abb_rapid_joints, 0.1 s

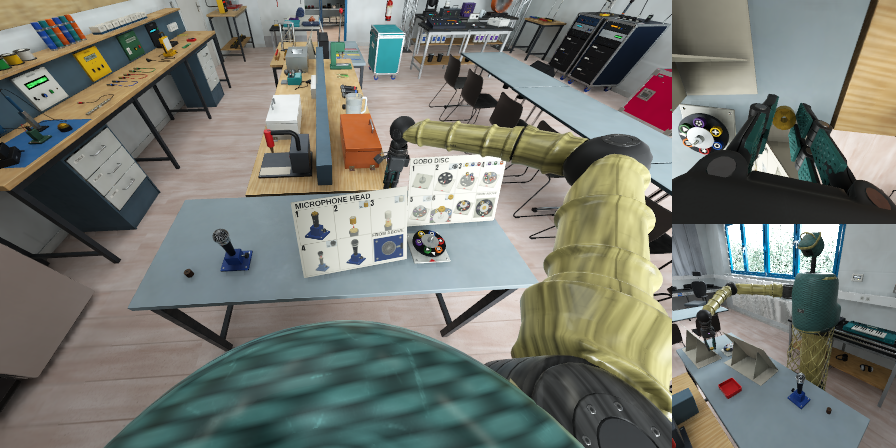R joints 96 53 72 91 93 77 -37, 809 -365 1050, 1 0 -100, 96 -28 1, 26. Torso joints 814. Base. Head -10 50. Camera 126 -15 1658, 63 -11 -77, -17 -98 0
MoveAbsJ [96.1,53.1,72.3,91.0,93.1,76.6,-36.9], vmax, fine, tool0;
g_MoveTo 26.4;
Set_torso [813.9];
Set_base [0.0,0.0,0.0];
Set_head [-10.1,50.0];

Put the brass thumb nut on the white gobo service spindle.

MoveAbsJ [97.1,56.6,72.0,93.3,93.4,77.5,-47.2], vmax, fine, tool0;
g_MoveTo 0.0;
